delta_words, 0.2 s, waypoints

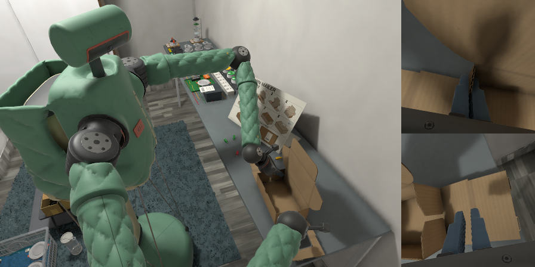R 319 880 446, 42 85 32, 17 27 -95, 10. L 331 943 778, 71 71 2, 13 -10 -99, 2. Base. Camera 989, -4 65 76, 100 5 0

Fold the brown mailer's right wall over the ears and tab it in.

R right 14 down 8 near 38 tipaway 7 cw 2 tipleft 4 open 1 L left 1 down 4 away 4 tipnear 3 tipright 2 close 2 B500500500
